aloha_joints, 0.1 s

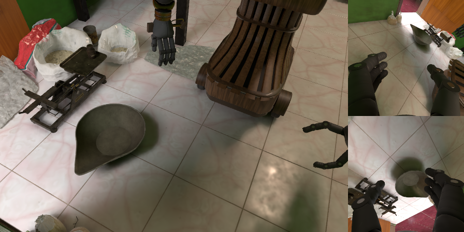R joints -36 44 140 30 -86 -21, 277 -316 353, 15 1 -99, 59 80 10, 90, tips 0 -58 145, 23 50 147, 0 50 147, -23 50 147. L joints -20 44 96 108 -58 23, 420 299 335, 36 -80 -48, -75 -56 36, 90, tips 0 58 146, 23 -50 147, 0 -50 147, -23 -50 147. Torso joints 303. Camera 986 84 967, -58 -26 -77, -46 89 4
[-0.347, 0.771, 1.671, 1.889, -1.009, 0.407, 0.72, 0.000, 0.058, 0.146, 0.023, -0.050, 0.147, 0.000, -0.050, 0.147, -0.023, -0.050, 0.147, -0.637, 0.772, 2.441, 0.522, -1.493, -0.369, 0.72, 0.000, -0.058, 0.145, 0.023, 0.050, 0.147, 0.000, 0.050, 0.147, -0.023, 0.050, 0.147, 0.303]

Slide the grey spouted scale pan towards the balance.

[-0.160, 0.658, 1.548, 1.773, -1.267, 0.641, 0.57, 0.000, 0.050, 0.145, 0.023, -0.038, 0.147, 0.000, -0.038, 0.147, -0.023, -0.038, 0.147, -0.594, 0.683, 2.445, 0.438, -1.517, -0.146, 0.57, 0.000, -0.050, 0.145, 0.023, 0.038, 0.147, 0.000, 0.038, 0.147, -0.023, 0.038, 0.147, 0.303]
